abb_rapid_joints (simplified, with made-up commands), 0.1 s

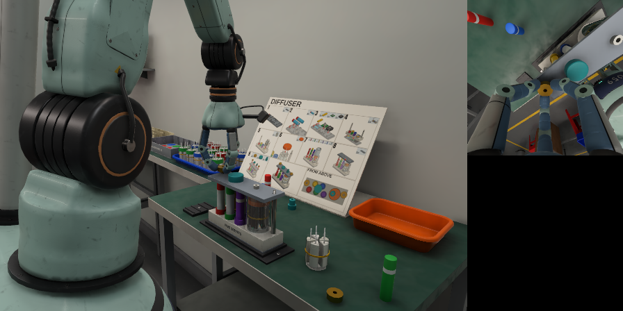R joints -24 2 130 -6 40 -169, 296 136 144, 0 0 -100, -96 -29 0, 20, tips 0 -17 147, 15 9 146, -17 9 146. Torso joints 232. Base. Camera -169 -441 360, 63 73 -25, 76 -65 0
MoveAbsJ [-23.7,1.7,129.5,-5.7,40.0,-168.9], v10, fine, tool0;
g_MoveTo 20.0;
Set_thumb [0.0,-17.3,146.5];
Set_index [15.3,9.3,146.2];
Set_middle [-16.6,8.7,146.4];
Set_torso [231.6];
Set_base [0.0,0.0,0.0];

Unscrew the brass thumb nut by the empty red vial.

MoveAbsJ [-23.8,1.6,129.4,-5.7,40.1,-167.4], v10, fine, tool0;
g_MoveTo 5.1;
Set_thumb [0.0,-11.3,144.5];
Set_index [9.3,5.3,143.2];
Set_middle [-9.6,4.7,143.4];
